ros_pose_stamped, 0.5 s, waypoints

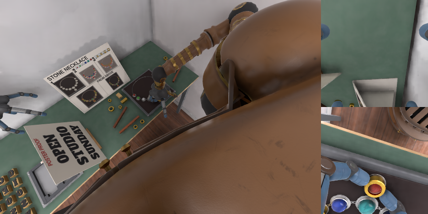R 400 -276 28, 0 1 -100, 35 94 1, 30, tips 0 -24 162, 136 0 166, 1 25 163, -136 0 166. L 737 418 168, 2 -20 -98, 68 72 -13, 190, tips 0 105 179, 105 0 179, 0 -105 179, -105 0 179. Base. Camera 83 -36 811, 31 -25 -92, -61 -79 0
right_pose: {position: {x: 0.4003, y: -0.2764, z: 0.0276}, orientation: {x: -0.176, y: -0.984, z: -0.003, w: 0.002}}
right_gripper: {position: 0.0296}
right_thumb: {thumb_x: 0.0000, thumb_y: -0.0243, thumb_z: 0.1624}
right_index: {index_x: 0.1356, index_y: -0.0001, index_z: 0.1657}
right_middle: {middle_x: 0.0007, middle_y: 0.0248, middle_z: 0.1626}
right_ring: {ring_x: -0.1358, ring_y: 0.0000, ring_z: 0.1657}
left_pose: {position: {x: 0.7372, y: 0.4175, z: 0.1676}, orientation: {x: 0.364, y: 0.926, z: -0.091, w: 0.048}}
left_gripper: {position: 0.1903}
left_thumb: {thumb_x: 0.0000, thumb_y: 0.1050, thumb_z: 0.1790}
left_index: {index_x: 0.1049, index_y: 0.0000, index_z: 0.1788}
left_middle: {middle_x: 0.0000, middle_y: -0.1049, middle_z: 0.1788}
left_ring: {ring_x: -0.1049, ring_y: 0.0000, ring_z: 0.1788}
base: {forward: 0.0000, left: 0.0000, turn_left: 0.000}

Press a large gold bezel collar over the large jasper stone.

right_pose: {position: {x: 0.4000, y: -0.2764, z: 0.0267}, orientation: {x: -0.176, y: -0.984, z: -0.003, w: 0.004}}
right_gripper: {position: 0.0357}
right_thumb: {thumb_x: 0.0000, thumb_y: -0.0276, thumb_z: 0.1626}
right_index: {index_x: 0.1339, index_y: -0.0001, index_z: 0.1663}
right_middle: {middle_x: 0.0007, middle_y: 0.0274, middle_z: 0.1628}
right_ring: {ring_x: -0.1358, ring_y: 0.0000, ring_z: 0.1649}
left_pose: {position: {x: 0.7374, y: 0.4173, z: 0.1676}, orientation: {x: 0.364, y: 0.926, z: -0.091, w: 0.047}}
left_gripper: {position: 0.1901}
left_thumb: {thumb_x: 0.0000, thumb_y: 0.1051, thumb_z: 0.1790}
left_index: {index_x: 0.1048, index_y: 0.0000, index_z: 0.1793}
left_middle: {middle_x: 0.0000, middle_y: -0.1048, middle_z: 0.1793}
left_ring: {ring_x: -0.1048, ring_y: 0.0000, ring_z: 0.1793}
base: {forward: 0.0000, left: 0.0001, turn_left: 0.000}
